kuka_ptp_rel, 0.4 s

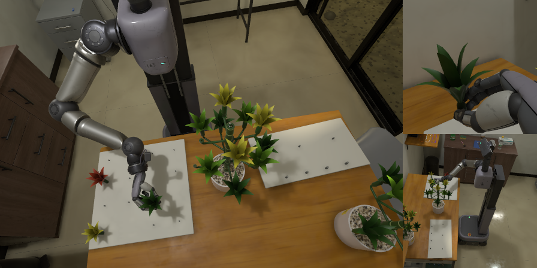R joints 47 48 107 110 -6 54 -31, 576 -68 132, 59 63 -51, 73 -68 1, 6, tips 13 31 104, 20 50 105, 5 49 105, -9 36 47. Torso joints 838. Base. Camera 712 122 807, -48 -1 -88, 14 99 -9

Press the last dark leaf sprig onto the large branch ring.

PTP_REL {A1 9.97, A2 2.52, A3 -2.55, A4 7.42, A5 16.48, A6 -6.44, A7 -15.07}
GRIP(0.0)
